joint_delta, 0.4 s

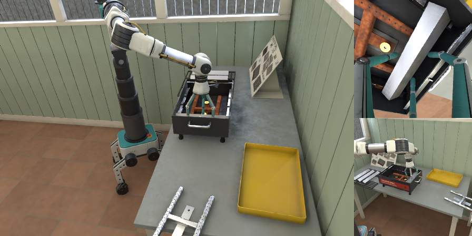R joints 46 96 -74 85 -91 66 -70, 315 -664 119, -7 -12 -99, -48 -87 14, 92, tips 0 -53 199, 45 26 199, -46 26 199. Torso joints 455. Base. Camera -56 -1719 908, 19 80 -57, 96 -28 -9

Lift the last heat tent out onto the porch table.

R493513480480569460442499t500500500i500500500m500500500 B500500500
